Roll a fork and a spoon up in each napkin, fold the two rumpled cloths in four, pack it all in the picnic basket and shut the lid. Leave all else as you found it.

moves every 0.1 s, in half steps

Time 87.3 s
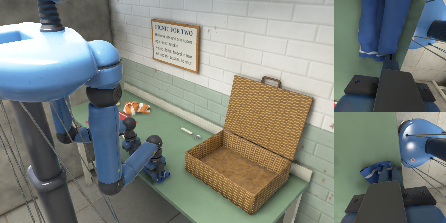C528 R480735506500600500425500434014e442672436 L444735550500600500425500434003e369672523

R504500503500500500496 L504502503
R502502502
R500502502500500500497
hold
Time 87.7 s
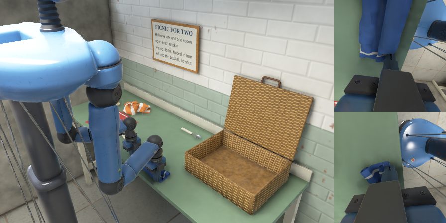C528 R480735506500600500425500434003e442672436 L444735550500600499425500434002e369672523

R500500500500500500497 L500502502500500500505
hold
hold
hold
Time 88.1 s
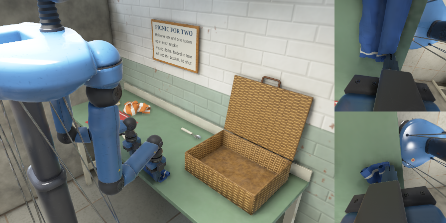C528 R480735506500600500425500434002e442672436 L444735551500600499425500434002e369672523

hold
R500502500500500500505
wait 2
R502498500 L500500500
R502496502 L502496502
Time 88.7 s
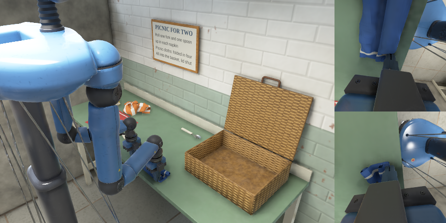C528 R480735506500600500425500434002e442672436 L444735550500600499425500434002e369672523

R504492503 L502492502502500500500
R504486503 L502490502
R504484503 L502488502
R504484503 L503484505
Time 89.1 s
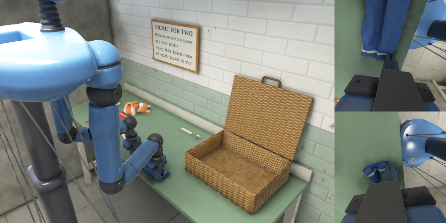C528 R481732507500600500425500434002e442672436 L444733551500600500425500434002e370672523

R505484505 L505484505
R507486507 L505486505
R507486507 L507486507
R507488507 L509488507
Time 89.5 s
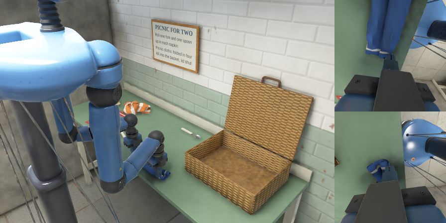C528 R482729508500600500425500434002e443672438 L445730552500600500425500434002e371672523

R509490507 L509490507
R511492510 L509492509
R513492510 L511492510
R513494510 L513494510
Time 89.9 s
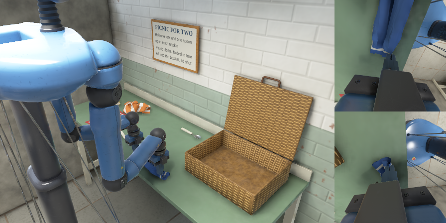C528 R484727510500600500425500434002e445672441 L447728554500600500425500434002e374672524

R511494510 L513494510
R511494510 L511494510
R507496505 L507496507
R504498503 L503498505
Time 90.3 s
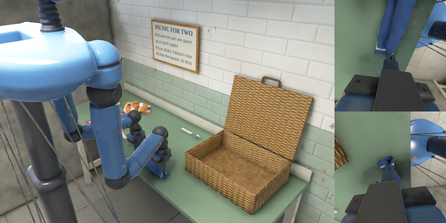C528 R487726512500600500425500434002e446672443 L450727556500600500425500434002e377672526

R502498502 L502498502
hold
hold
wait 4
R502498502 L502498500
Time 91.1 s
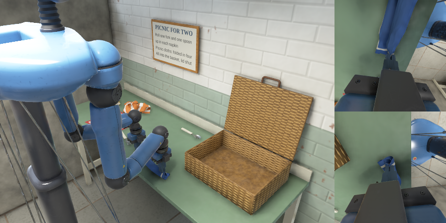C528 R487726512500600500425500434002e446672444 L450726557500600500425500434002e377672526

R504498503 L504498503
R507498505 L507496505502500500500
R511496510500500498500 L509496509502500498500
R513496510502500498500 L511496510
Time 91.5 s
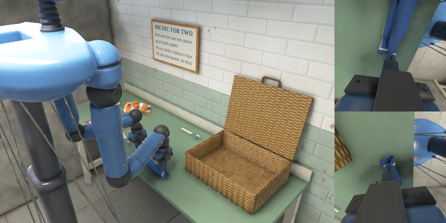C528 R489725514501600500425501434002e447672445 L452726558501600501425501434002e378672526

R513496510502500498500 L511496510502500498500
R512496512502500498500 L511496510502500498500
R512498512502500498500 L511498510503500496500
R511502510502500498500 L512502512
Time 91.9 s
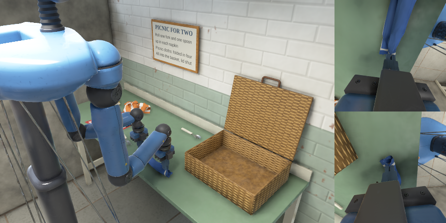C528 R492725516502600502425503434002e448672447 L455725560502600503425504434002e380672527

R511504510503500496500 L512504512
R513506510 L513504510502500498500
R513508510 L511506510503500496500
R511508510502500498500 L511508510
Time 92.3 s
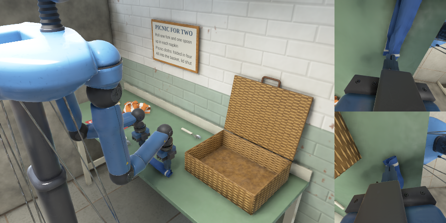C528 R494726519503600503425505434002e450672449 L457727563504600504425506434002e382672528

R511508510503500496500 L511508510502500498500
R509510507 L509510507502500498500
R507510507502500498500 L509512505
R507512507 L507512505500500498500
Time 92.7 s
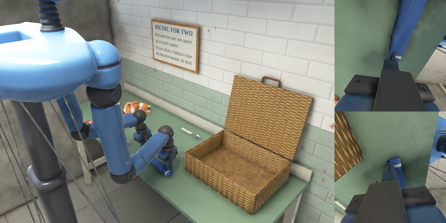C528 R496729521505600505425507434002e450672450 L460729565505600505425507434002e384672529

R507514505 L505512507
R507512505500500498500 L505514507502500498500
R505512505 L505512505
R503508505 L506508503
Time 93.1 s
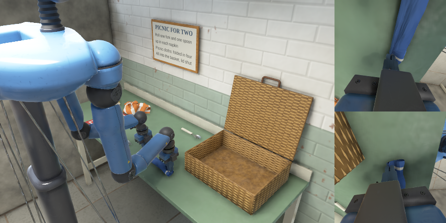C528 R498731522506600505425508434002e451672451 L461732566506600506425508434002e385672529

R502506502
L500502500
hold
L500500500
hold
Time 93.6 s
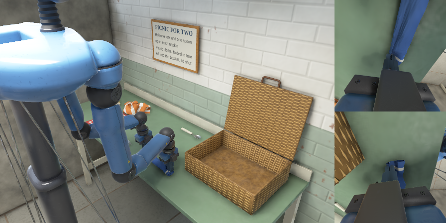C528 R498732522506600505425508434002e451672452 L461733566506600506425508434002e385672529

hold
R500500500500500500518 L500500500500500500518
hold
hold
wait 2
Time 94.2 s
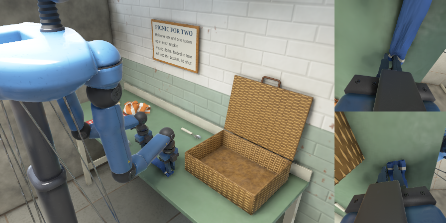C528 R498732522506600505425508434020e451672452 L461733566506600506425508434020e385672529

hold
hold
hold
R500496498 L500496500
R500490498500500502504 L498490500498500502504
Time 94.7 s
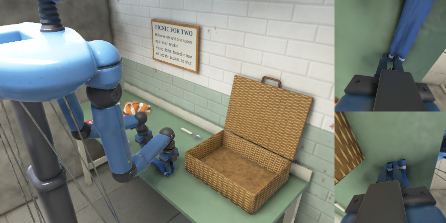C528 R498732522506600505425508434020e451672452 L461732566506600506425508434020e385672529

R498484498497500504500 L498484502
R498478498497500504509 L496478501495500503509
R497472495495500503500 L492470501495500505500
R495466495495500505514 L488464502495500505504
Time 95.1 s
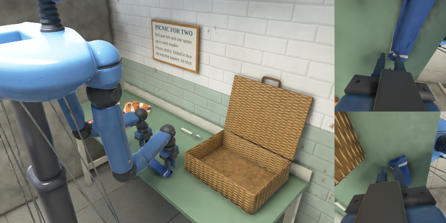C528 R497728521504600503425505434024e452672452 L460728566504600503425505434029e386672530

R489464492495500505500 L480462501495500505500
R485460490497500504506 L469460502497500504504
R477458489 L459460502498500502500
R472460486500500500504 L453460503
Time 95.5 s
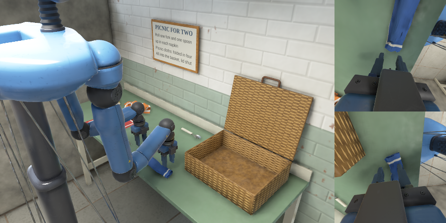C528 R495720519501600501425501434040e451672452 L455720567501600501425501434037e383672529

R474464486 L455462504
R479470489 L461470502500500502503
R487480494 L474480500
R492488497498500502500 L486488502
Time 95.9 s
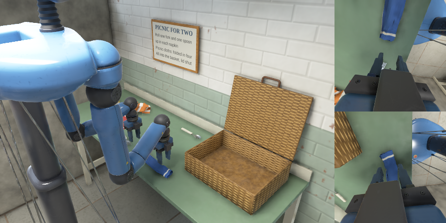C528 R489712517501600501425501434044e449672449 L445712567500600500425500434040e379672527

R496494497 L494494501
hold
L498500500
hold
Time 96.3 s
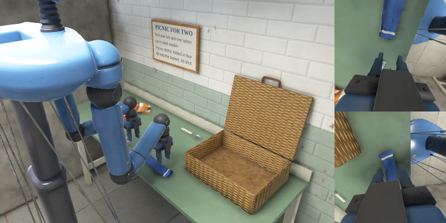C528 R489711516500600500425500434044e450672449 L444711567500600500425500434040e378672527

hold
hold
B501502502
B505510508
B511521516
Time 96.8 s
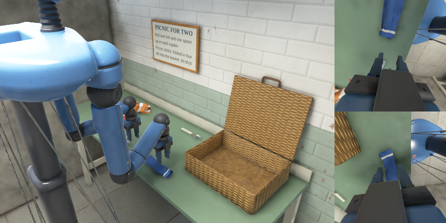C528 R489711517500600500425500434044e449672452 L444711568500600500425500433040e377672528

B516531523
B520540530
R496500512 B523548536
B525553540
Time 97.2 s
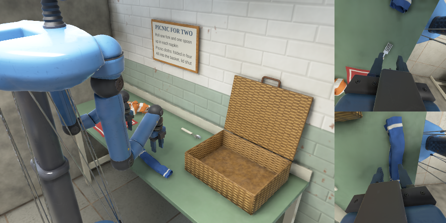C528 R478711545500600500432500427044e446672475 L429711591500600500432500427040e367672545

B526555542
B527556543
B526555542
B525552540
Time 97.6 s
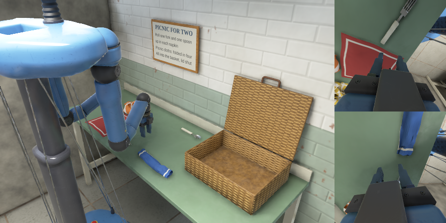C528 R462711578500600500441500419044e436672508 L407711618500600500441500419040e349672567

B523547536
B520540531
B515531524
L503496492502500500500 B511522517
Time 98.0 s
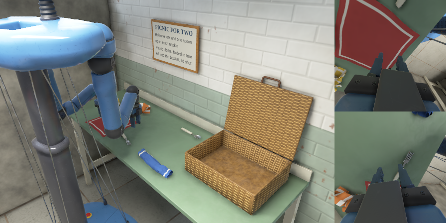C528 R442711608500600500450500413044e427672531 L383711642500600499450500413040e334672581

B506511509
hold
hold
hold
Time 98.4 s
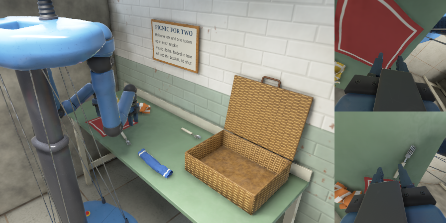C528 R439711612500600500452500412044e425672535 L380711644501600500452500412040e331672583

hold
hold
hold
hold
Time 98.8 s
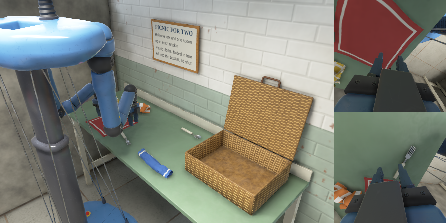C528 R439711611500600500452500412044e425672535 L380711644500600500452500412040e332672583

hold
hold
R510500499500502500500
R522502501
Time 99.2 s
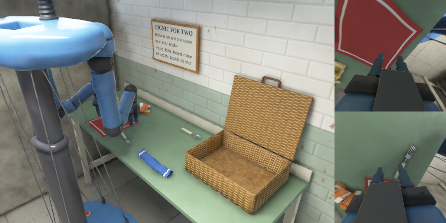C528 R440711611500600500451500413044e425672535 L380711644500600500452500412040e331672583

R540504506500506500500
R556506506500508500500
R572506507500510500500
R584508508500512500500
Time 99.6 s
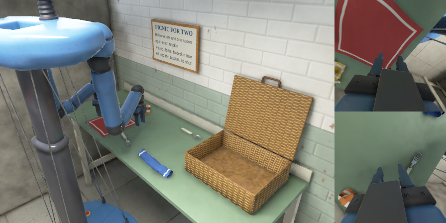C528 R452712612500600500446500416044e427672539 L380711644500600500452500412040e331672583

R588510509500512500500
R586508507500512498500
R586508509500512498500
R586508509500512498500
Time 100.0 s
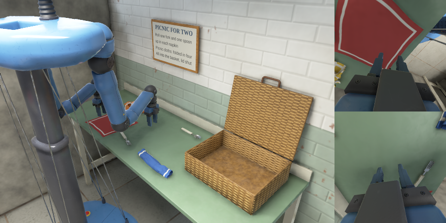C528 R472715614500600500439500421044e433670546 L380711644500600500452500412040e331672583

R586508509500512500500
R586508509500512500500
R586508507500512498500
R586508507500512498500
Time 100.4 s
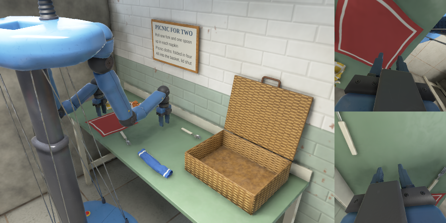C528 R491717616499600500432500427044e443667553 L380711644500600500452500412040e331672583

R584510508500512498500
R580510508500512498500
R576514507500508500500
R570518506500504500500
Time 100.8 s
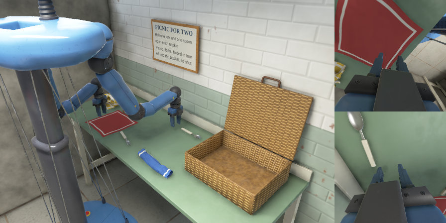C528 R509720618499600500426499433044e454661560 L380711644500600500452500412040e331672583

R564524505
R560526505500502498500
R552522506
R542518504
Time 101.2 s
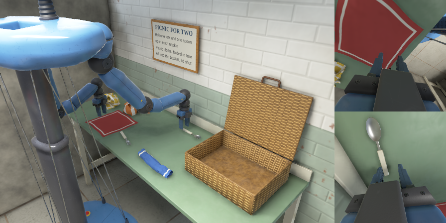C528 R522725619499600499425499434044e464654566 L380711644500600500452500412040e331672583

R530514502
R518508501
R508502501
hold
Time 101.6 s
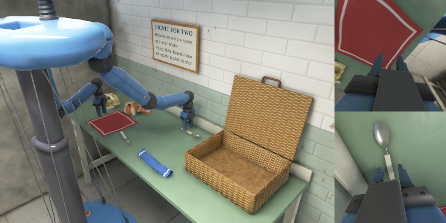C528 R527727620500600500425500434044e469650568 L380711644500600500452500412040e331672583

hold
hold
hold
R500502500
R500506500
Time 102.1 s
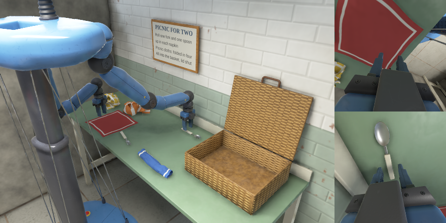C528 R527728620500600500425500434044e469650568 L380711644500600500452500412040e331672583

R502510498
R502516498502500500495
R503520496
R505522497
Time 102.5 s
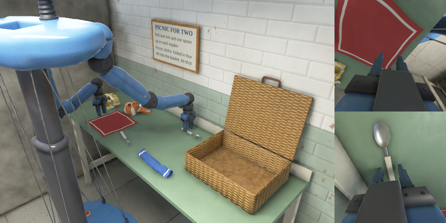C528 R527731619500600500425500434044e470649569 L380711644500600500452500412040e331672583

R505522497
R502518498
R502512498500500500497
R502506498
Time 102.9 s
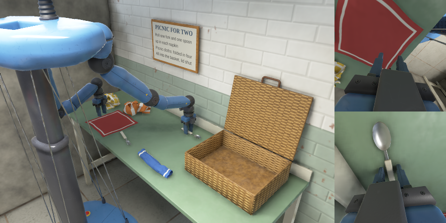C528 R528735619500600500425500434036e472646570 L380711644500600500452500412040e331672583

hold
hold
R500500500500500500497
hold
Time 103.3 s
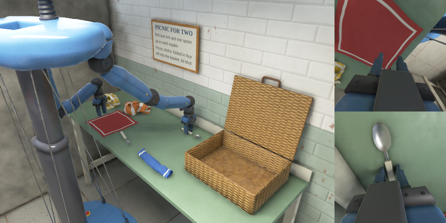C528 R528736619500600500425500434033e473646570 L380711644500600500452500412040e331672583

R500498500500500500497
hold
R500500500500500500497
hold
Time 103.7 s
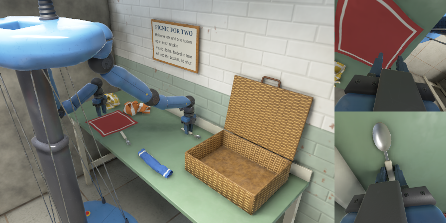C528 R528736619500600500425500434027e473646571 L380711644500600500452500412040e331672583

R500498500500500500497
hold
R498500500500500500497
hold
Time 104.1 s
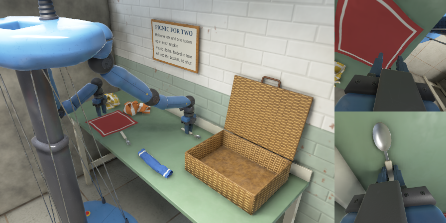C528 R528735619500600500425500434021e472646571 L380711644500600500452500412040e331672583

R500500500500500500497
hold
R500500498500500498497
hold
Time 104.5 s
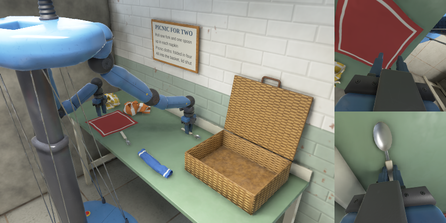C528 R528735619500600501425500434018e472646570 L380711644500600500452500412040e331672583

R500500500500500500497
R500500500500500500497
R500500500500500500497
hold
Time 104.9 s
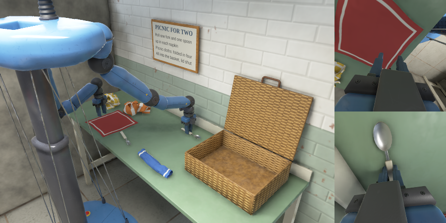C528 R528736619500600501425500434017e472646570 L380711644500600500452500412040e331672583

R500500500500500500497
R500498500
R498492500
R498486500
R494476499
